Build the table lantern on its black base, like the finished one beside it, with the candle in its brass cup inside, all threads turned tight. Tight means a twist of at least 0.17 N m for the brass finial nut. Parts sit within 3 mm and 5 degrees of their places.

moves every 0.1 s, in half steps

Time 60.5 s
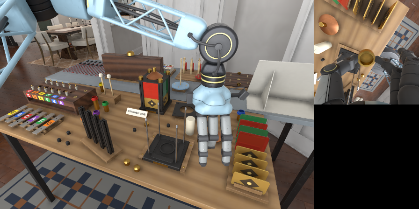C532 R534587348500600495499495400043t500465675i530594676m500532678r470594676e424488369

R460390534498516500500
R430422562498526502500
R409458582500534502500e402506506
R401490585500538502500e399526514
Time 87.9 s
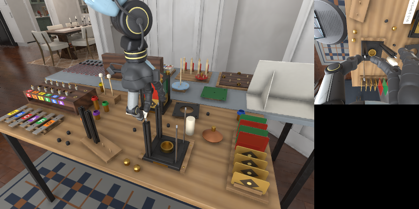C532 R484574366502600506539494592026t500473675i530599674m500522677r470599674e407437308

R402448534498512500500t500489501i500521486m500512501r500521486e496468404
R379472543498516500500t500494500i500515489r500514490e508474414
R369486547498518500500t500497500i500511492r500509493
R364500550500518502500i500506495r500505496
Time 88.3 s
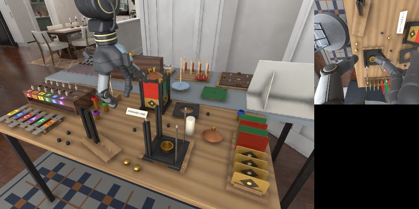C532 R463566374504600505549494587046t500464675i530622660m500534678r470622659e406432292

R360512552500518502500r500502498
R366524549500518502500i500501499
R373536544500518502500i500501499r500501499
R400546536500512502500r500503497
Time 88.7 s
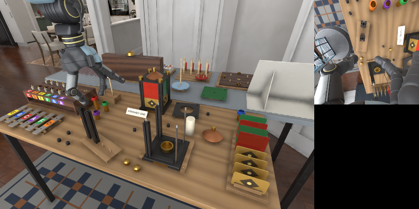C532 R436570384504600505559494580047t500464675i530624657m500534678r470622660e399433294

R440552521500508502500
R477544509
R496526501
Rr500504496
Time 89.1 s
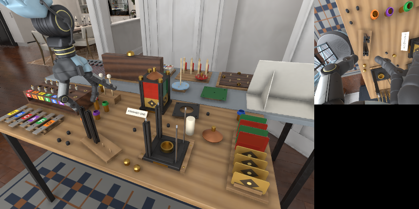C532 R428578387504600504562494578047t500464675i530624657m500534678r470622659e393435301

hold
hold
R500530502e486508518
R500556502
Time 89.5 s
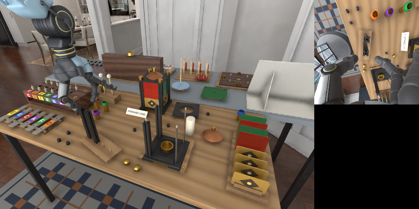C532 R428578387503600505562494578047t500464675i530624657m500534678r470622659e393436302

R500572500
R502562500
R502538498
R500516500
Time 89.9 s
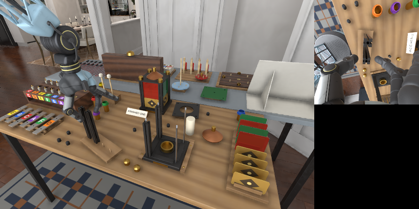C532 R428591387503600504562495578047t500464675i530624657m500534678r470622659e390440311

hold
hold
hold
Rt500503500m500496500r500503498
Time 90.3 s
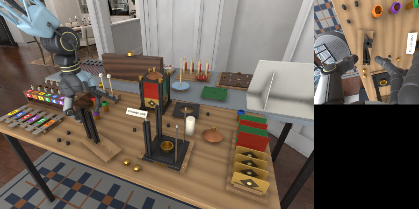C532 R428591387503600505562494578047t500464675i530624657m500534678r470622659e390440311

Rt500506500m500493500
Rt500509500m500490500
Rt500511501m500489500
Rt500511501m500489500
